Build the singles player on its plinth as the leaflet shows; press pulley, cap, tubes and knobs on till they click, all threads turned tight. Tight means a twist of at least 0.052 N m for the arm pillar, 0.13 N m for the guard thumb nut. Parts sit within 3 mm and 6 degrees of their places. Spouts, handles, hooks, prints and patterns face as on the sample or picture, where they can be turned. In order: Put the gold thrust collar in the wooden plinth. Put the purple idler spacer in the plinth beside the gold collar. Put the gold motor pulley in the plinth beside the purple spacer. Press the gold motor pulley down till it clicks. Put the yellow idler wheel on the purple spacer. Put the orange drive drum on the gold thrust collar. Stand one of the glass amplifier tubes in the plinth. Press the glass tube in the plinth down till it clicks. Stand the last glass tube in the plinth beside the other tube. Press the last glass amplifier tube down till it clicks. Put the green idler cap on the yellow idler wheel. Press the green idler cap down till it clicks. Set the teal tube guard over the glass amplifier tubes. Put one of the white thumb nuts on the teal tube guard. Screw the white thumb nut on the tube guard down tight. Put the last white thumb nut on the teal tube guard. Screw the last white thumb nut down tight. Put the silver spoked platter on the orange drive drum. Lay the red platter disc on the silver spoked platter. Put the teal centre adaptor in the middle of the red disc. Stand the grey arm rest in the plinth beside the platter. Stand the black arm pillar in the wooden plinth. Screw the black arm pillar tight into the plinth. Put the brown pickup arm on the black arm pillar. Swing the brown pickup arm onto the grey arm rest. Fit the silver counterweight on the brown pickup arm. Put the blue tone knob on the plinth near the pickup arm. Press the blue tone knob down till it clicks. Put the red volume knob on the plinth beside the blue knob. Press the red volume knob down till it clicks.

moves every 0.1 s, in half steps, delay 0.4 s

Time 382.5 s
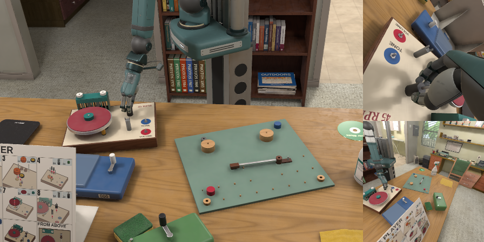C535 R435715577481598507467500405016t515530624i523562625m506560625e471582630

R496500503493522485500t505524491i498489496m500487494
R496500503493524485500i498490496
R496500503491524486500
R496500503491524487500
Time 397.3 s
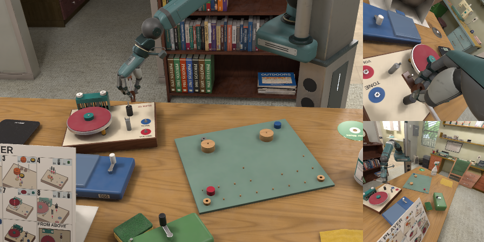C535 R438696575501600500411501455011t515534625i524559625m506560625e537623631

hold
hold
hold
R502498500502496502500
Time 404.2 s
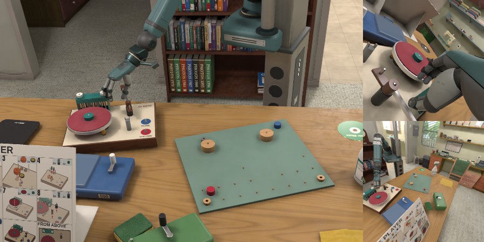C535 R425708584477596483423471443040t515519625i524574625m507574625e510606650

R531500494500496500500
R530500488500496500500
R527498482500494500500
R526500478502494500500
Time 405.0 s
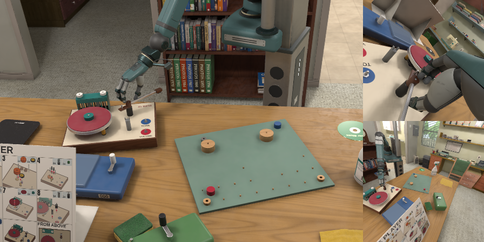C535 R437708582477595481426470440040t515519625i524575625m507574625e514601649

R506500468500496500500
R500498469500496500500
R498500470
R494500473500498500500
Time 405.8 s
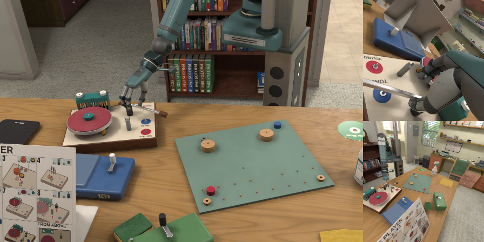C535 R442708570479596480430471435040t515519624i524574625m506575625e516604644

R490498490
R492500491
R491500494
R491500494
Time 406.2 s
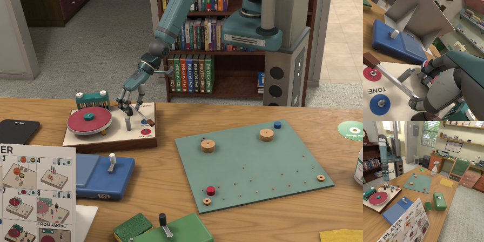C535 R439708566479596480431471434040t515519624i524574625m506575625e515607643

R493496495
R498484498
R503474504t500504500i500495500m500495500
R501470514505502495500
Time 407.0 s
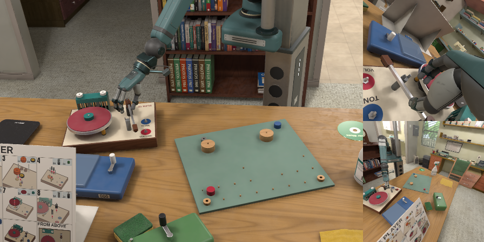C535 R436705563479596480431471434039t515520624i524573625m506574625e515608642

R494502540517504482500t501506499i499496500m500496499
R495512527512504487500t500499500i499500500m500499500
R497522515507502493500t501507499i499497499m500497499
R499518506t500500501i500501500m500502500
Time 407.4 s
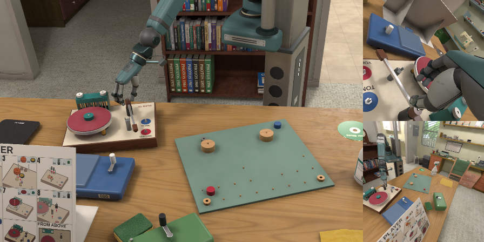C535 R436702570490599491426486434029t515524624i524568625m506568625e515604646

hold
hold
hold
R498512500
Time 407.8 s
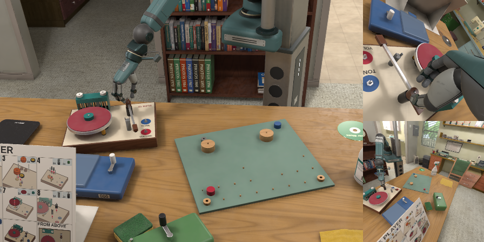C535 R435705577500600500423500436023t516528624i523566625m506565625e512606647

R500524500t500506499i500496500m500496500
R500518500
Rt500506500i500495500m500496500
Rt500499500i500495500m500496500
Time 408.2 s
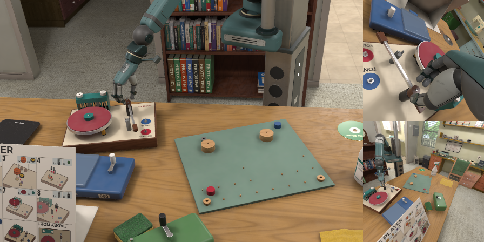C535 R435705577500600500424500436026t515527625i523567625m506567625e512606647

R500500500i500495500m500496500
Ri500497500m500496500
Ri500501500m500495500
Rm500495500
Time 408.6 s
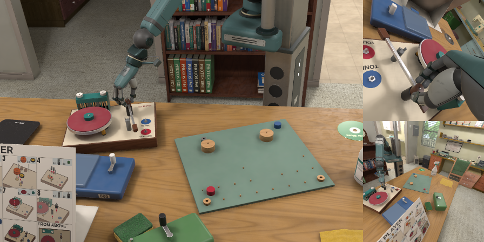C535 R435708577500600500424500436017t515531625i523562625m506563625e512608646

Rt500502500i500498500m500500499
Rt500506499i500495499m500499499
Rt500508498m500498498
Ri499495498m500496498
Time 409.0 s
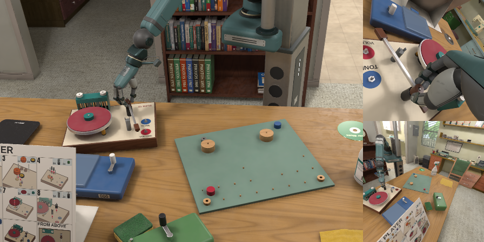C535 R435708577500600500423500436016t515529624i524561626m507559625e512608646

Rt501509498i499495498
Rt502510497i499494498m499495498
hold
hold
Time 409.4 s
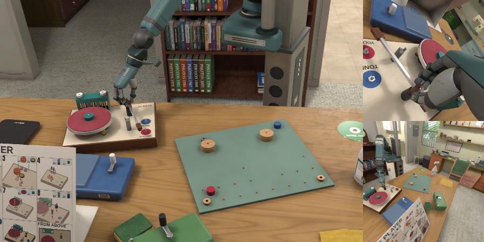C535 R435708577500600500424500436013t515531624i524559626m507559625e512608646

R500480500
R500460500
R500446502
R500444502498502498500
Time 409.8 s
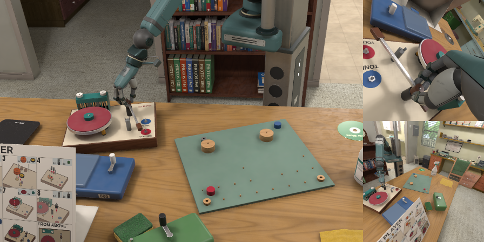C535 R435708577500600500424500436012t515531624i524559625m506558624e511608646

R498464502493510495500t501511497i498492497
R498488502489518494500t501509498i498493498m500496499
R497502505486520493500
R497508505488520492500
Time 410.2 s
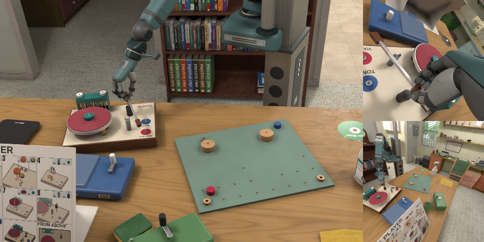C535 R435698577500600500423500436012t515532624i524559625m506558624e514602648

R499516504491514494500
R498522502493508497500
R498516502
hold
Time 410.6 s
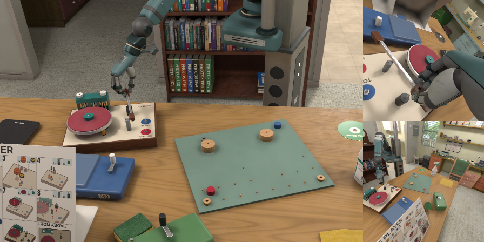C535 R435697577504600492416499446012t515531624i524559626m506557625e514601649

R502500500500500500500
hold
hold
R500498500497504496500
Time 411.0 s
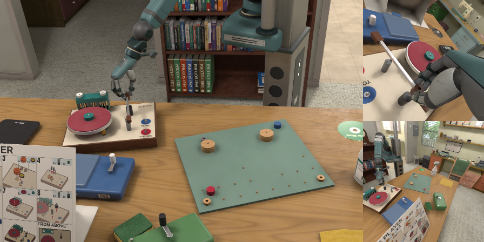C535 R435701578505599488413499451012t515531624i524559626m506557625e513603649

R498498500496510493500
R498500500496510493500
R500500500496508493500
hold
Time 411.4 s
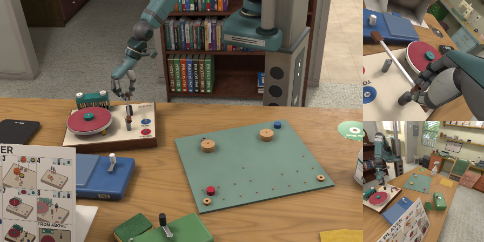C535 R435701578506599488413499451012t515531624i524559626m506557625e513603649

R500500500500502498500
R500506500
R500514500
R500516500
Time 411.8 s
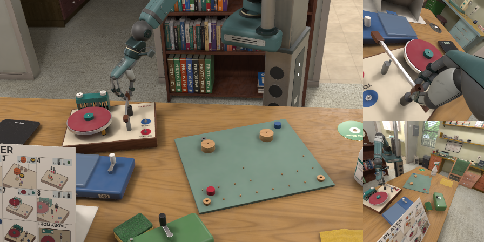C535 R435701577510598485410503458012t515531624i524559626m506557625e513603649

R500514500
hold
Rt501510497m500497499
R502500500
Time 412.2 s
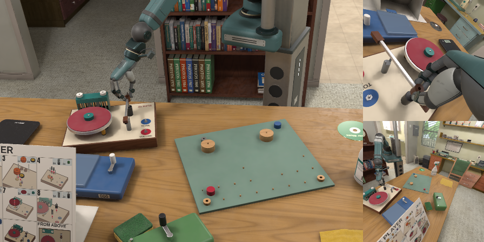C535 R435703577510598485409503458012t515531624i524559626m506557625e512604648

hold
hold
R500506500
R500512500502500498500
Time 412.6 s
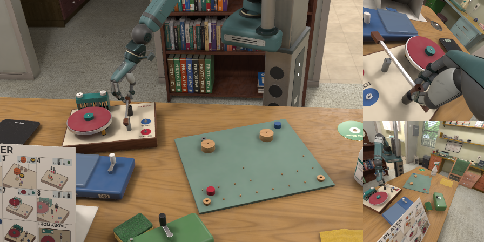C535 R435704577510598485409503458012t515531624i524559626m506558625e512605648

R500518500
R500518500
R500512500
hold
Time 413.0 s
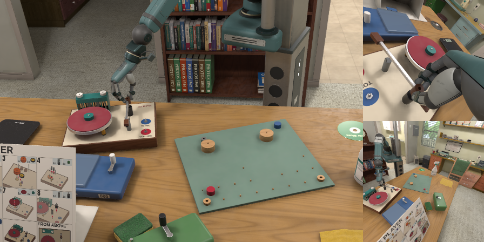C535 R435705577511598485409503458012t515531624i524559626m506558625e512606648

hold
Rt502511497i499493497
Rt501508498i499495498m500498499
Rt500503500i500498500m500499500
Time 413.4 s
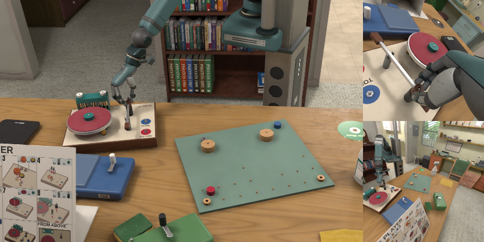C535 R435708577511598486409504458012t515531624i524558625m506557625e511608647

Rt500499500i500501500m500501500
Rt500497500i500503500m500503500
Rt500497500i499504500m500504500
hold
Rt500500499i500504500m500505500
Rt500501500
R502496502
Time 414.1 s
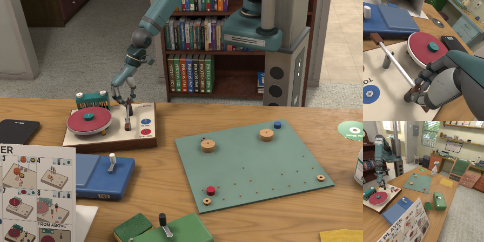C535 R435708577511598486409504458015t515529624i524560626m506558625e511608647

R501482504
R499464506500500502500
R496456521501498504500
R496458540503498505500t500497500i500503500m500504500
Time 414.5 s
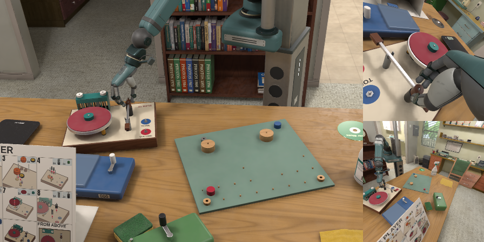C535 R435708577511598486409504458021t515528624i523564626m506564625e511608647

R493470558505498505500
R493484567506498507500
R493494556505498505500
R496498540505498503500
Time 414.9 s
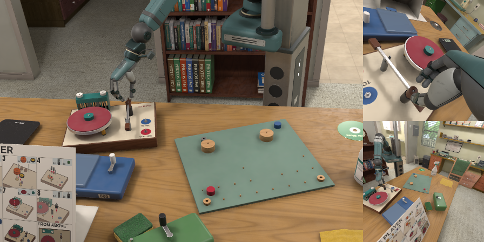C535 R434702580510598486410503458022t515528624i524565626m506565625e512603649

R496500521
hold
hold
hold
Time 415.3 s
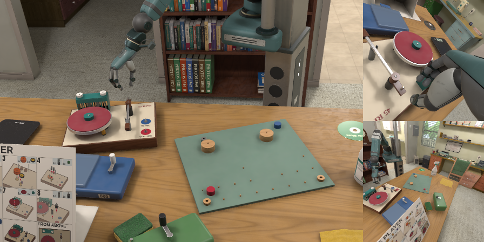C535 R433698592505599489410500456028t515525624i524568626m506569625e514596655

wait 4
B497500503
B486500510
B471499522
B458499533
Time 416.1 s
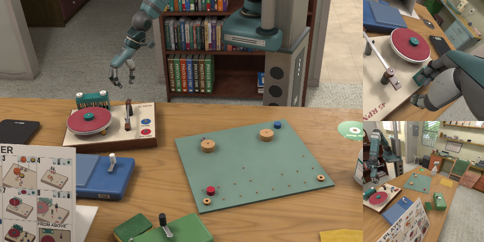C535 R432698595505599491410500456028t515525624i524568626m506569625e514596656

B448498540
R500498502 B442498544
B441498546
B444498543
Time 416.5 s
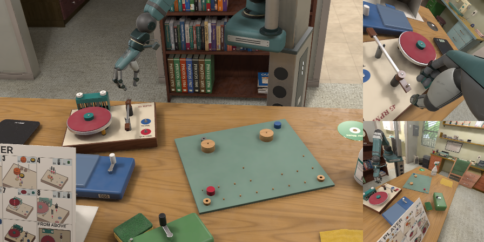C535 R440698587506599491412501453028t515525624i524568626m506569625e520596651

B450498538
B461499529
B475499519
B490500508
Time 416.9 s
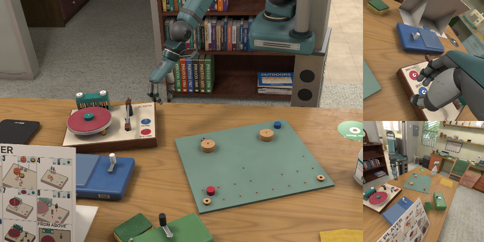C535 R481698556507599492419500441028t515525624i524568626m506569625e553596629

R495502503500500500500
hold
hold
hold
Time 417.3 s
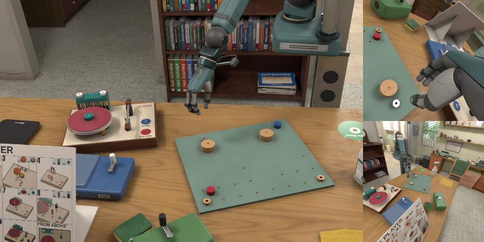C535 R505698541507599492424500435028t515525624i524568626m506569625e568596622

hold
hold
R500524500
R500552502
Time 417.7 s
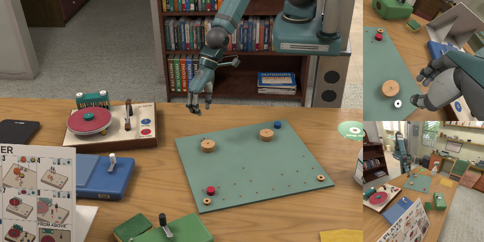C535 R504698542507599492424500435028t515525624i524568626m506569625e567596622

R498578502
R496586503
R498574502
R498552502
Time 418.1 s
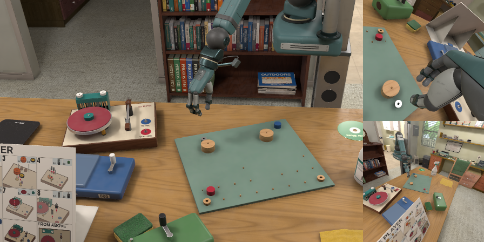C535 R504700542507599492424500435028t515525624i524568626m506569625e567596622

R500526502
R500508500
hold
hold
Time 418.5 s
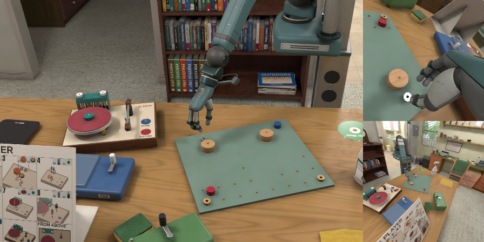C535 R503716542507599493424500435028t515525624i524568626m506569625e563605617

R500514502
R500528502
R500532502
R500528500
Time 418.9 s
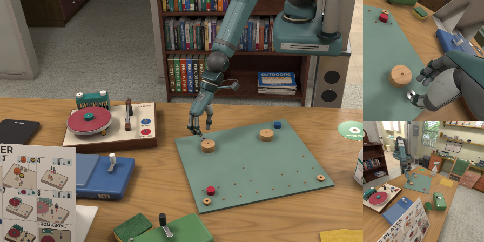C535 R503720542507599492424500435028t515525624i524568626m506569625e562608616

R500524500
R500518500
R500510502
hold
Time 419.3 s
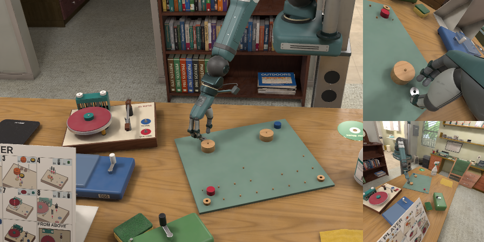C535 R503725542507599493424500435028t515525624i524568626m506569625e561611615

R500500500
R500500500t500506500i500494500m500496500
hold
Ri500494500m500496500
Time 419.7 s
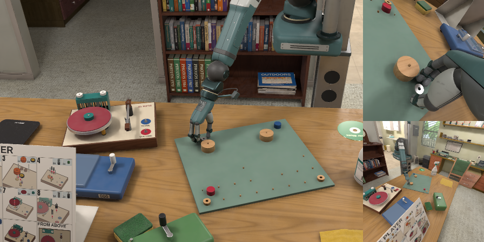C535 R503729542507599492424500435028t515525624i524568626m506569625e560613614

Rt500504500i500494500m500496500
Rt500504500i500494500m500496500
Rt500499500i500499499m500496500
Ri500500499m500496500
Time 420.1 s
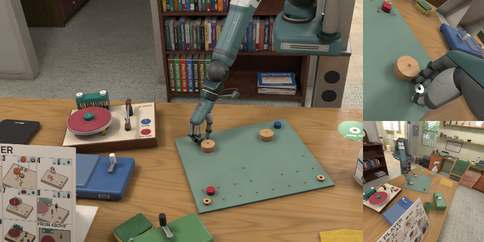C535 R503729542507599492424500435019t515530624i524563626m506565625e560613614

Rm500495500
Rt501504499i500498500m500501500
Rt501509498i499496499m500500499
Rt501513497i499494499m500498499
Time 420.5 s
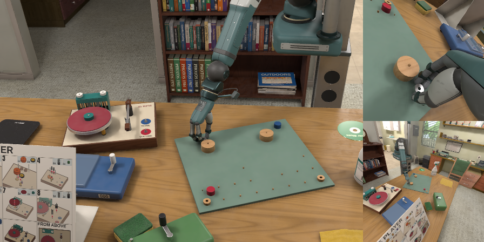C535 R503729542507599492424500435016t514530625i524560626m506561625e560613614

Rt501510497m500497498
Rt500507499i499495499m500497499
Rt500507498
hold
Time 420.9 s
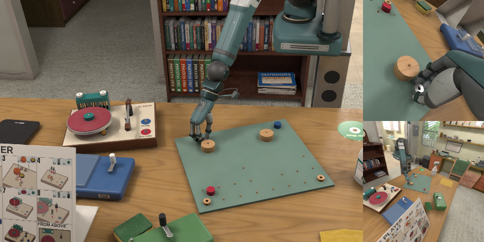C535 R503729542507599492424500435014t515531624i524560626m506561625e560613614

Rt501507498
hold
R500496500
R498478502
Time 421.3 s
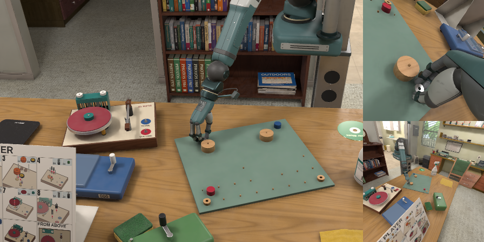C535 R503729542507599492424500435013t514532624i524560626m506561625e560613614

R493460506498502500500
R476450515498506500500
R457448527500508500500
R437456539502512500500
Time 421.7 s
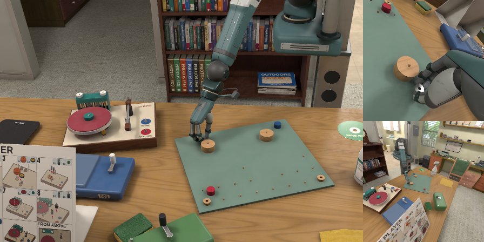C535 R503728542507599492424500435013t514532624i524560626m506561625e560613614

R422466548500514500500
R415470552500516500500
R415470554500516500500
R415470556500516500500
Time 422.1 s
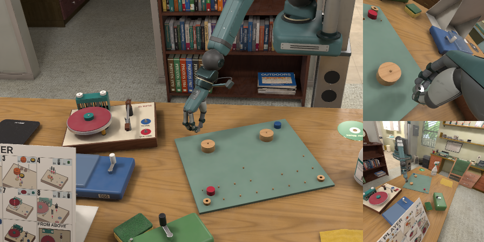C535 R497718547506599492421500438013t514532624i524559626m506561625e560607618

R413470556500516500500
R413472556500514500500
R415472556500514500500
R415470556500514500500
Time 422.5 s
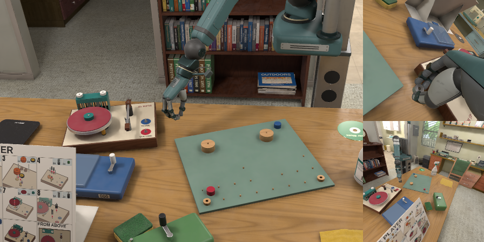C535 R479711557506599491414500448013t514532624i524559626m506561625e554607624

R413470556500514502500
R415472556500514502500
R417474553500512500500
R422486548500512500500
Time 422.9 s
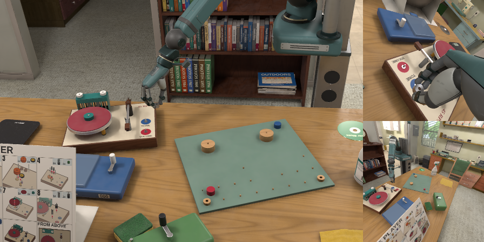C535 R460705569505599490409500458013t514532624i524559626m506561625e548609630

R431502544500510502500
R457520529500506502500
R482528512
R497520505
